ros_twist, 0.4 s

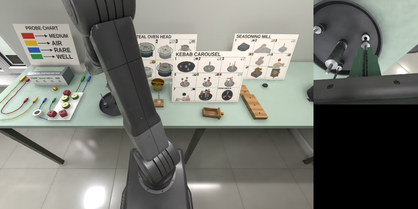R 421 201 962, 0 0 -100, -70 -71 0, 5. Base. Head 0 50. Camera -92 1 1506, 64 0 -77, 0 -100 0

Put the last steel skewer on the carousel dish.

twist: {linear: {x: 0.000, y: -0.001, z: -0.023}, angular: {x: 0.00, y: 0.00, z: 0.00}}
gripper: {position: 0.000}
cmd_vel: {linear: {x: 0.000, y: 0.000}, angular: {z: 0.000}}
head: {pan: 0.00, tilt: 0.00}
